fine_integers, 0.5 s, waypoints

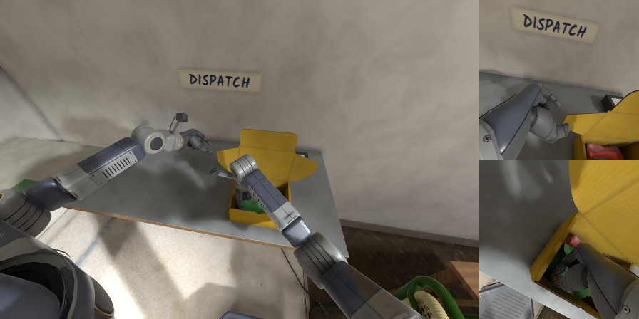R 500 78 77, -43 -3 -90, 90 -1 -43, 0, tips 15 37 125, 16 52 126, 7 45 62, -10 43 56, -22 42 51. L 623 228 267, 24 -67 -71, -94 -34 0, 24, tips 15 -19 124, 15 -74 125, 6 -43 74, -9 -40 66, -21 -39 60. Base. Head 10 42. Camera 117 17 687, 73 13 -67, 17 -98 0
49955,7785,7745,-19844,-19834,4858,0,1508,3732,12547,1645,5192,12573,654,4514,6238,-1024,4311,5596,-2193,4205,5070,62348,22788,26651,20918,-14650,8619,2420,1524,-1941,12399,1519,-7402,12498,645,-4321,7438,-948,-3990,6583,-2125,-3920,5951,0,0,0,1747,7346

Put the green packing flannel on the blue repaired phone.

49904,7779,7242,-19800,-19467,4899,6,1579,5192,12061,1822,3939,12137,654,4515,6274,-1064,4252,5585,-2121,4126,5142,62346,22776,26654,20905,-14677,8644,2413,1534,-1907,12372,1506,-7393,12523,561,-4328,7404,-947,-3983,6576,-2104,-3920,5954,9,17,0,1753,7346
